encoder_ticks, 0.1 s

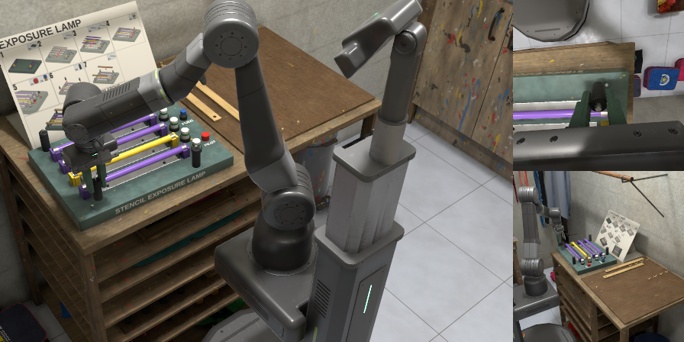R joints -55 25 92 0 63 55, 363 319 113, 0 -1 -100, 0 100 -1, 20. Torso joints 354. Base. Camera -704 769 1135, 57 -50 -65, -63 -78 5
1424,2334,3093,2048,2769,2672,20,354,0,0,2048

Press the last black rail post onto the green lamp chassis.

1417,2365,3077,2050,2750,2678,0,354,0,0,2048
